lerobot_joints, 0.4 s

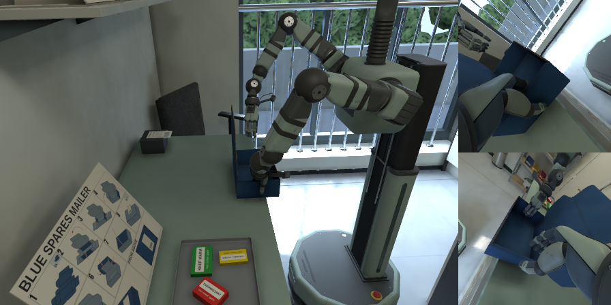R joints 135 21 6 113 -19 -20 -74, 447 -137 147, -8 3 -100, 33 94 0, 35, tips 13 16 105, 17 63 106, 3 63 105, -10 63 102. L joints 113 11 3 96 -31 -23 -92, 450 121 35, -1 0 -100, 7 100 0, 11, tips 13 -28 105, 17 -52 106, 4 -51 106, -10 -52 102. Torso joints 732. Base. Camera 599 1022 693, -3 -88 -48, -100 5 -2
{"right_j1.pos": 135.0, "right_j2.pos": 21.5, "right_j3.pos": 6.1, "right_j4.pos": 112.6, "right_j5.pos": -19.2, "right_j6.pos": -19.6, "right_j7.pos": -73.7, "right_grip.pos": 43, "right_thumb_x.pos": 13.0, "right_thumb_y.pos": 15.6, "right_thumb_z.pos": 104.6, "right_index_x.pos": 17.2, "right_index_y.pos": 62.7, "right_index_z.pos": 105.7, "right_middle_x.pos": 3.2, "right_middle_y.pos": 62.8, "right_middle_z.pos": 105.1, "right_ring_x.pos": -10.3, "right_ring_y.pos": 63.0, "right_ring_z.pos": 102.3, "left_j1.pos": 112.6, "left_j2.pos": 11.3, "left_j3.pos": 3.3, "left_j4.pos": 95.5, "left_j5.pos": -31.0, "left_j6.pos": -22.8, "left_j7.pos": -92.0, "left_grip.pos": 13, "left_thumb_x.pos": 12.7, "left_thumb_y.pos": -27.7, "left_thumb_z.pos": 104.7, "left_index_x.pos": 17.4, "left_index_y.pos": -51.5, "left_index_z.pos": 105.5, "left_middle_x.pos": 3.5, "left_middle_y.pos": -50.5, "left_middle_z.pos": 105.7, "left_ring_x.pos": -10.4, "left_ring_y.pos": -52.0, "left_ring_z.pos": 102.1, "t1.pos": 732.2, "forward.pos": 0.0, "left.pos": 0.0, "turn_left.pos": 0.0}

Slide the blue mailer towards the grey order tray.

{"right_j1.pos": 135.2, "right_j2.pos": 21.3, "right_j3.pos": 5.9, "right_j4.pos": 112.6, "right_j5.pos": -19.1, "right_j6.pos": -20.6, "right_j7.pos": -74.0, "right_grip.pos": 43, "right_thumb_x.pos": 13.1, "right_thumb_y.pos": 15.4, "right_thumb_z.pos": 104.4, "right_index_x.pos": 17.1, "right_index_y.pos": 62.6, "right_index_z.pos": 105.7, "right_middle_x.pos": 3.3, "right_middle_y.pos": 62.5, "right_middle_z.pos": 105.0, "right_ring_x.pos": -10.3, "right_ring_y.pos": 62.9, "right_ring_z.pos": 101.8, "left_j1.pos": 112.4, "left_j2.pos": 11.3, "left_j3.pos": 3.4, "left_j4.pos": 95.2, "left_j5.pos": -31.0, "left_j6.pos": -23.0, "left_j7.pos": -91.9, "left_grip.pos": 0, "left_thumb_x.pos": 13.7, "left_thumb_y.pos": -40.9, "left_thumb_z.pos": 100.6, "left_index_x.pos": 17.5, "left_index_y.pos": -43.8, "left_index_z.pos": 103.4, "left_middle_x.pos": 3.5, "left_middle_y.pos": -45.2, "left_middle_z.pos": 104.1, "left_ring_x.pos": -10.4, "left_ring_y.pos": -43.7, "left_ring_z.pos": 102.2, "t1.pos": 732.2, "forward.pos": 0.0, "left.pos": 0.0, "turn_left.pos": 0.0}
